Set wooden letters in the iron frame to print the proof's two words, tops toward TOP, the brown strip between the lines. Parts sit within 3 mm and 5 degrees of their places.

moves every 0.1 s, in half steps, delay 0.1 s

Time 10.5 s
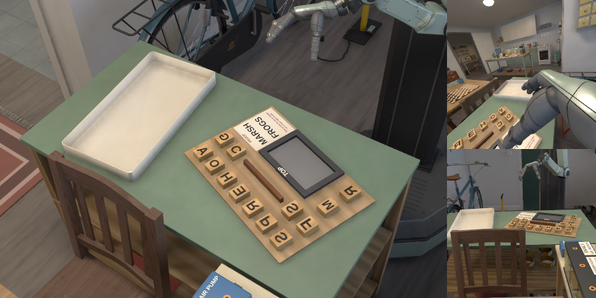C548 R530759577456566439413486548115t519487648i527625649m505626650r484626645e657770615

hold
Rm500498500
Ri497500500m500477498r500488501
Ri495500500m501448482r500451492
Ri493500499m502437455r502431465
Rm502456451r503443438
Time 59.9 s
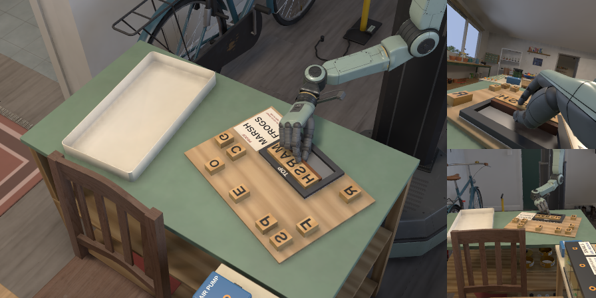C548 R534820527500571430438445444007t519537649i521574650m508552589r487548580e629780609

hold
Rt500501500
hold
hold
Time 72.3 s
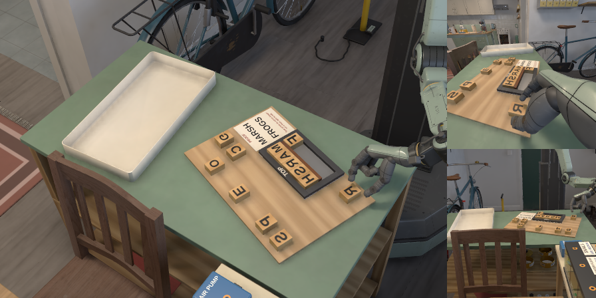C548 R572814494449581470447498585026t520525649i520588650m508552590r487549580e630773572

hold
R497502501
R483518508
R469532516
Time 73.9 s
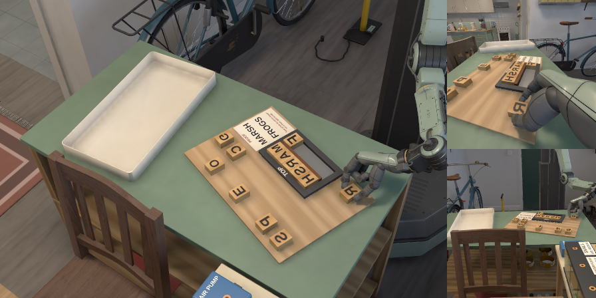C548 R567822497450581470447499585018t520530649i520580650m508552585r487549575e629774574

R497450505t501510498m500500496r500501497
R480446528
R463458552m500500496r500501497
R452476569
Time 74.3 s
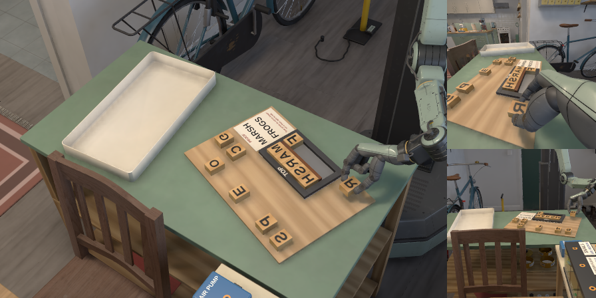C548 R564813501450581470447499585018t519530649i520580650m508553580r487550571e628775580

R445490577m500501497r500501497
R444498578
R447500578
R447502578
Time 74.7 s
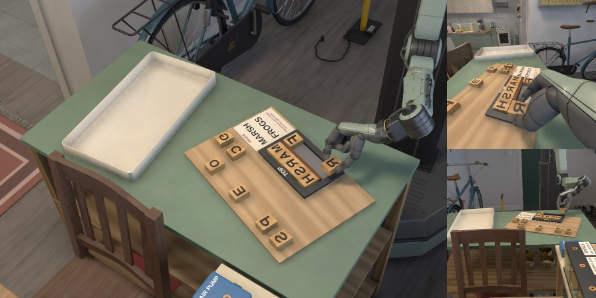C548 R552811517450581469447499585018t519530649i520580650m508553577r487551568e628779593

R446506575
R456512562
R469518546
R482512524
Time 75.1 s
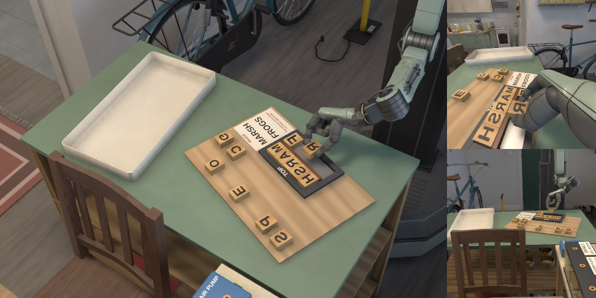C548 R542813533450581469447499585018t519530649i520580650m508554577r487551568e630780602

R495504508
hold
hold
R498514499
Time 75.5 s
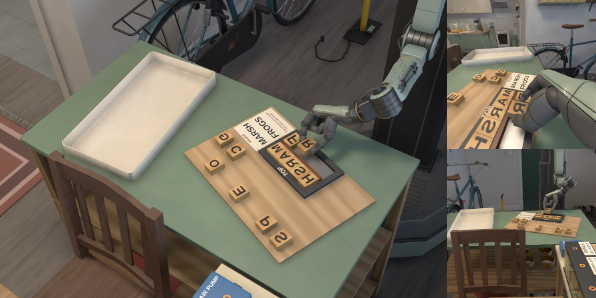C548 R540814535450581470447499585018t519530649i520580650m508554577r487551568e630780602

R498524499499500502500
R497520498
R495510497
R497510498
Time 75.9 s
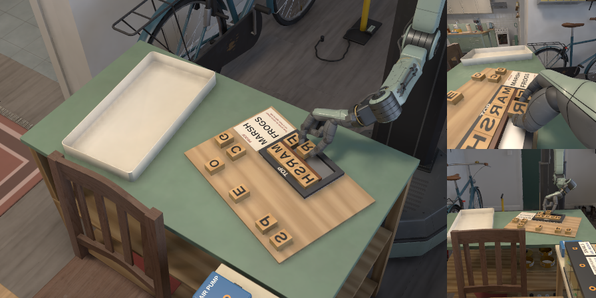C548 R539818534449580469447499585018t519530649i520580650m508554577r487551568e630780602

R500514500
R500516500
R498516499t501508498i501493498m500500499r500501500
Rt500503500i500498500m500500499r500501500
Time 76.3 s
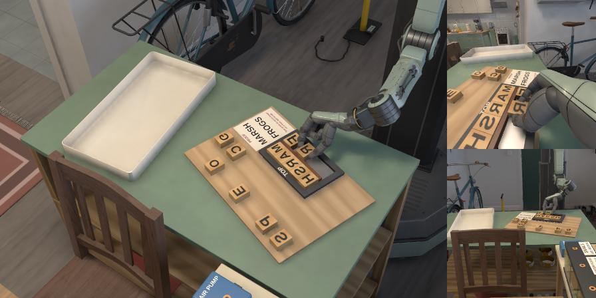C548 R539821534449580469447499585018t519530649i520580650m508554576r487551568e630780602

Rt500499500i500501500m500500501r500499500
R500500500m500500501r500499500
Rt500499500
Rt501499500i500501500
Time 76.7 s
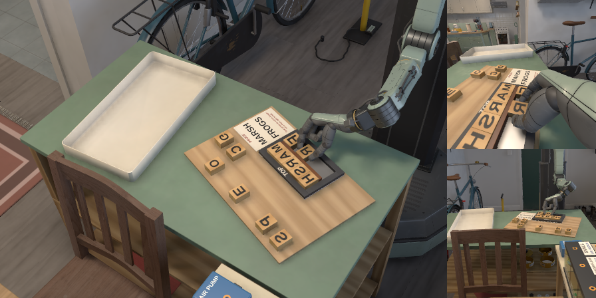C548 R539821534449580469447499585021t519528649i520582650m508554577r487551568e630780602

Rt501497500i500503500
Rt500496500i499506500m500499504r500499503
Rt500498500i499504500m500500507r500499506
Rm500499508r500499506
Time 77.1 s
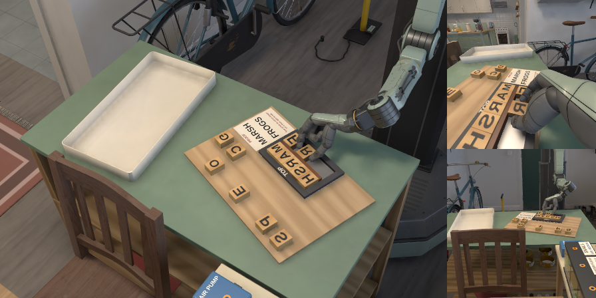C548 R539821534449580469447499585026t519525649i519586650m508553581r487550571e630780602

R500500500502500501500t500501500m500500503r500499507
R501496498514500508500m500500503r500499506
R504494498527500517500i500500499m500500503
R506494494532500520500
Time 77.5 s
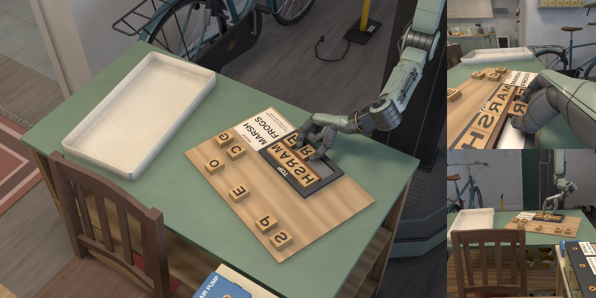C548 R539821534444580478447486584025t519526649i519587650m508552586r487548579e629780600

R503494495529500521500m500500503r500500501
R497496505518500513500m500500503
R490498515
R485500524
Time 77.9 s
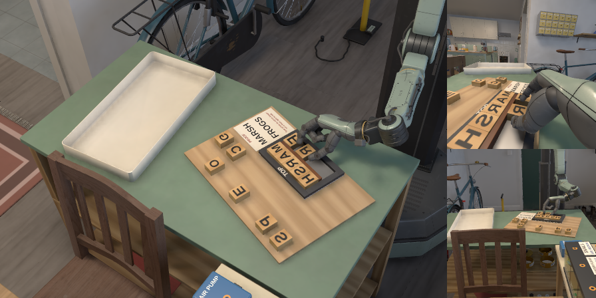C548 R539820536436576489450469581025t519526649i519587649m508552589r487548580e629779598

R482500524
R489500517
R496502507
R499500502
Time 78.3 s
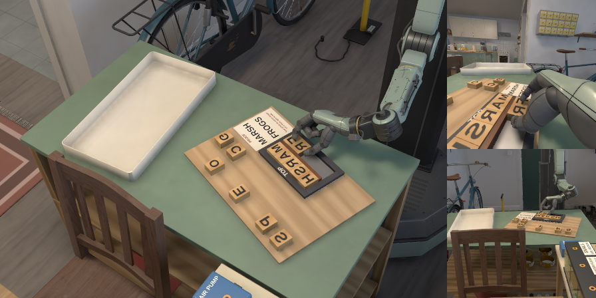C548 R536820539436576489449470581025t519525649i519587649m508552590r487548580e629780600

hold
hold
R504478493
R500458486t500500499i500501501
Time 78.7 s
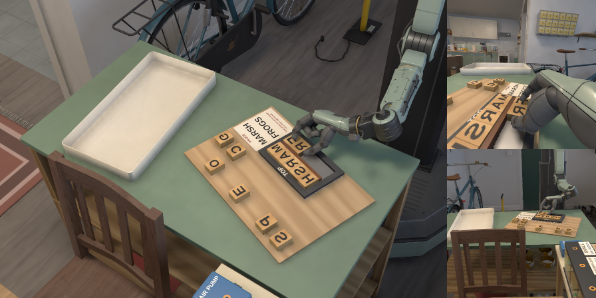C548 R536818539436576489449470581025t519525649i519587649m508552590r487548580e629780600

R464458482495500497500t500499500
R426470482492500495500t500499500
R404484480490500494500
R400498480489500491500
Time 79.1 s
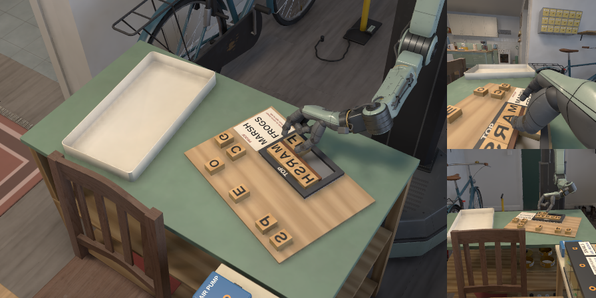C548 R523811535439578485448476582027t519524649i520588650m508552590r487548580e623778593

R402502479488500493500
R402502479488500493500
R402502479488500493500
R402502479488500493500
